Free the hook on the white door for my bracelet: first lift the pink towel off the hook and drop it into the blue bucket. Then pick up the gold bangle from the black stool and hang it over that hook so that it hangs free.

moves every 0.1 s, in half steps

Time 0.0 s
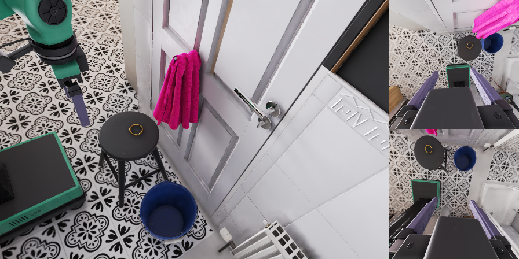C553 R451613336500600500557500418080e391567293 L436599459500600500557500418080e367562445

R497498501 L496500500
R502500508502500497500
R510502522507498492500
R523506542513496487500
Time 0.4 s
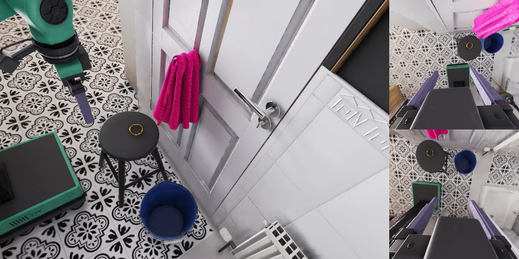C553 R453613338502600502557501418080e392567293 L436599459500600500557500418080e367563445

R535510561517494480497
R541512574520494475500
R545512579523494474500 L495498501
R545512579523494474500
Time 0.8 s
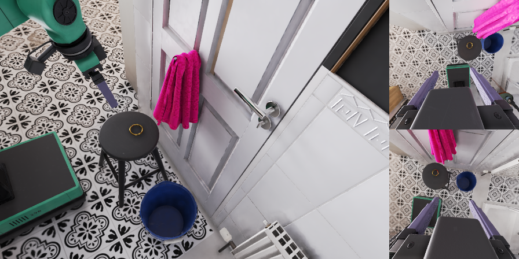C553 R463616356520596519561503421077e397572293 L436599459500600500557500418080e367563445

R545510579524494472500
R544508581524494472500 L496500500
R545508579524494472497
R545508579524492472500
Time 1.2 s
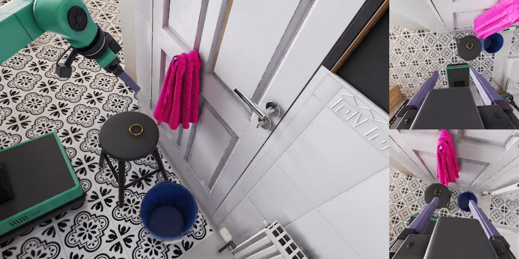C553 R474619373537586536566503425077e403577295 L436599459500600500557500418080e367563445

R544508581524492472496
R544508581526494473500
R544508578526494473500
R544508578524494472500
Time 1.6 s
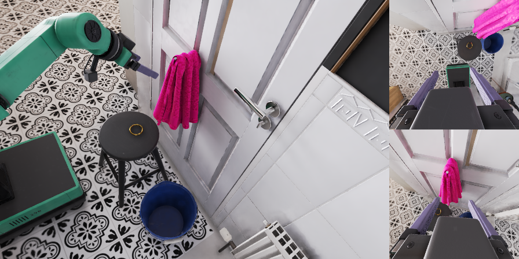C553 R484621390549570552570503429073e411590298 L436599459500600500557500418080e367563445

R544506578524494472500
R544506578524494472500
R542504577524494472497
R532504564519496476500
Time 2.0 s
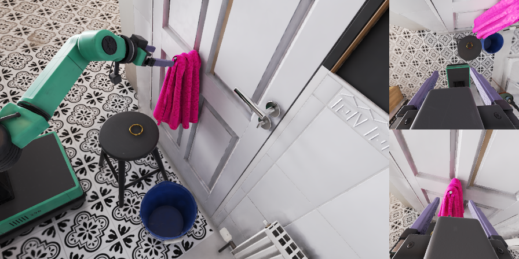C553 R493623405557552564574502433073e418612308 L436599459500600500557500418080e367563445

R519502542513498482500
R509500524509498489500
R503498511
R501498503
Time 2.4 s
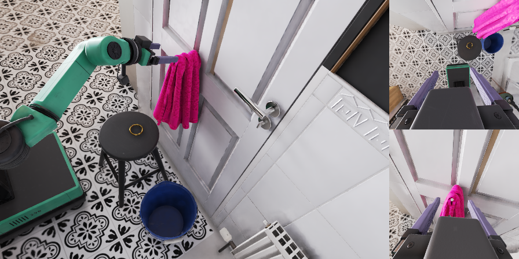C553 R497623411560542568575500434070e419618313 L436599459500600500557500418080e367562445

hold
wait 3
R496498500
R493496500
hold
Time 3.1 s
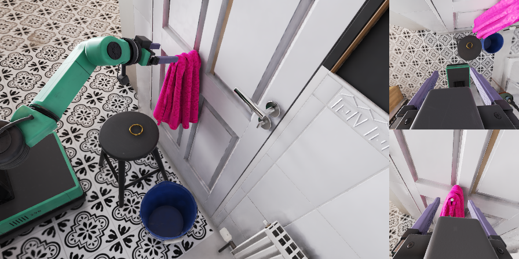C553 R496624411560542568575500434070e419618313 L436599459500600500557500418080e367563445

hold
R499500502
R506504506
R515512514501498498495
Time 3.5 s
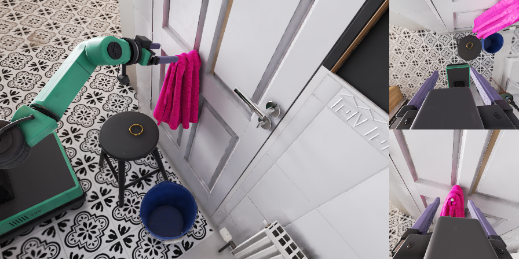C553 R497624412560542568575500434070e419619313 L436599459500600500557500418080e367563445

R530524528
R541532537498496499492
R543534540498496499500
R540532538500496500500
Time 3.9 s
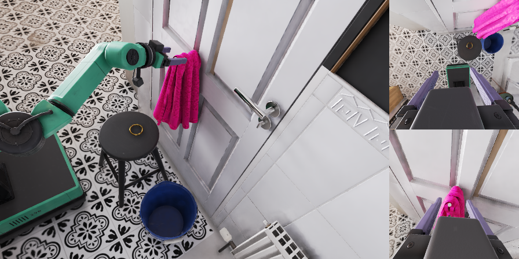C553 R506631419558542570577500436062e422623324 L436599459500600500557500418080e367563445

R533528534
R526520530
R516512524
R508506517
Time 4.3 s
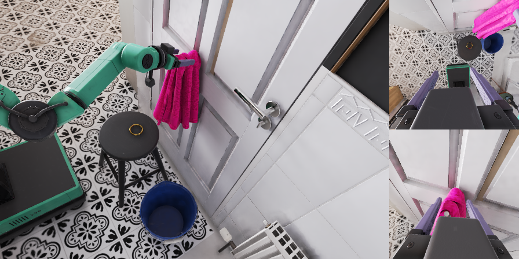C553 R512636426557542570578500437062e425624333 L436599459500600500557500418080e367562445

hold
R500498500
R498498499
R497498501500500500460
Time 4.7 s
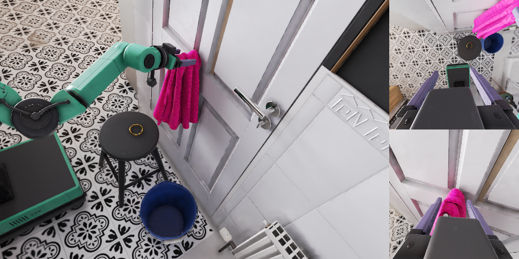C553 R513637427557542570578500437062e425624335 L436599459500600500557500418080e367562445

R497498501500500500460
R497498501500500500460
R496498500499500497490
R497498498498500499490
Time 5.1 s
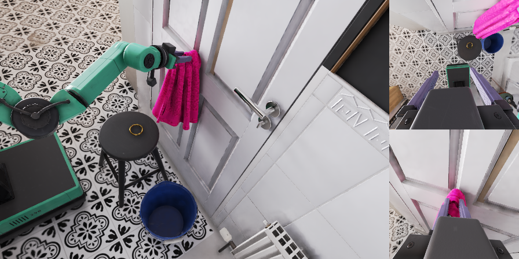C553 R513637427557542570578499437026e425624335 L436599459500600500557500418080e367563445

R498498499500500500490
R498498499500500500490
R498500499500500500492
R497500501500500500491
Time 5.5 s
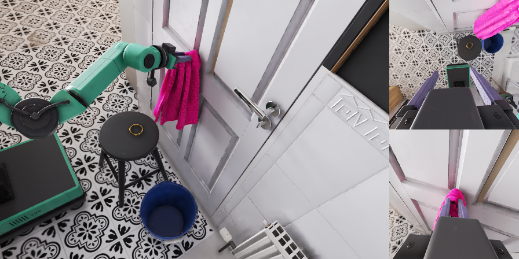C553 R513636427557542570578500437018e425624335 L436599459500600500557500418080e367563445

R496500500500500500491
R497500501500500500494
R497500501500500500494
R497500501500500500494
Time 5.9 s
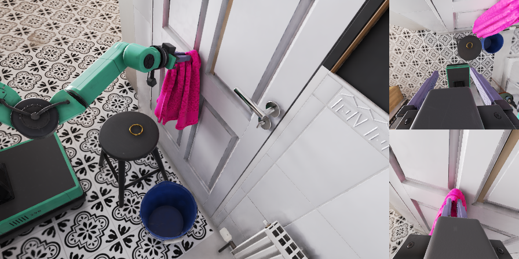C553 R513636427557542571578500437012e425624335 L436599459500600500557500418080e367563445

hold
hold
hold
hold
